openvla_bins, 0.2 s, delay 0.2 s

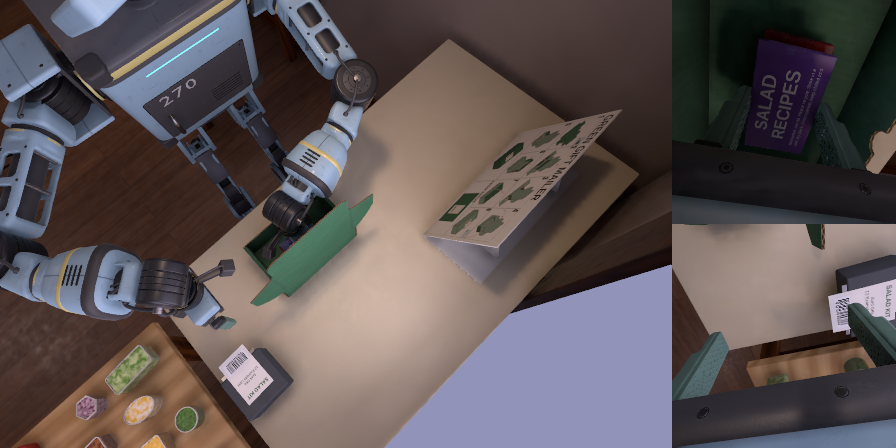R -255 160 824, 8 32 94, 68 68 -29, 110. L -94 39 1042, 7 32 95, -67 -69 28, 57. Base. Camera 1049, -9 -31 -95

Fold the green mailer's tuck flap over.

128 128 128 128 128 128 254 128 127 127 128 128 128 170 128 128 128
